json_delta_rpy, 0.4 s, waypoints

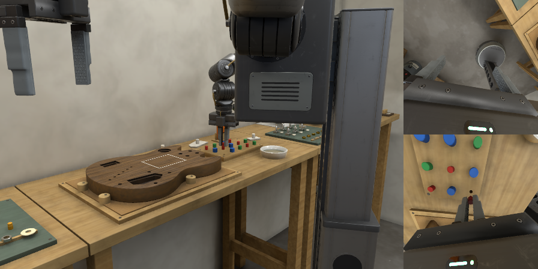R 269 -482 69, 1 0 -100, -98 21 -1, 11. L 322 460 403, 0 0 -100, 0 -100 0, 110. Base. Camera 33 863 443, 23 -94 -24, -97 -23 -1

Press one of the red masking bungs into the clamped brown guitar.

{"right": {"position": {"x": 39.2, "y": 66.3, "z": 51.5}, "rotation": {"roll": 0.0, "pitch": 0.2, "yaw": 0.2}, "grip": 0.00}, "left": {"position": {"x": 0.1, "y": 0.6, "z": -0.2}}, "base": {"forward": 0.0, "left": 0.0, "turn_left": -0.1}}
